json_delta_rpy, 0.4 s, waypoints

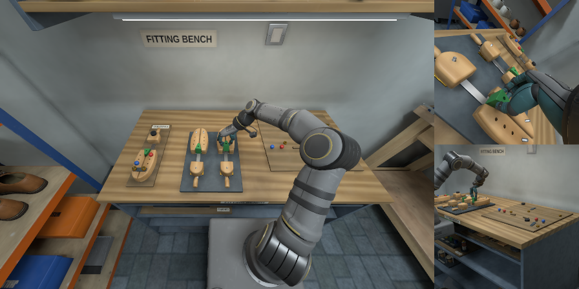R 486 117 80, 0 1 -100, -3 100 1, 17, tips 12 24 104, 18 55 105, 3 51 105. Base. Head 0 49. Camera 17 159 622, 65 0 -76, 0 -100 0

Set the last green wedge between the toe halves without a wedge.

{"arm": {"position": {"x": 0.3, "y": -0.4, "z": -6.0}, "rotation": {"roll": 0.4, "pitch": -1.2, "yaw": 0.6}, "grip": 0.04, "thumb": {"thumb_x": 1.5, "thumb_y": 12.2, "thumb_z": -3.3}, "index": {"index_x": -0.4, "index_y": -9.8, "index_z": -2.9}, "middle": {"middle_x": 0.3, "middle_y": -3.1, "middle_z": -0.7}}, "head": {"pan": -0.4, "tilt": -0.1}}
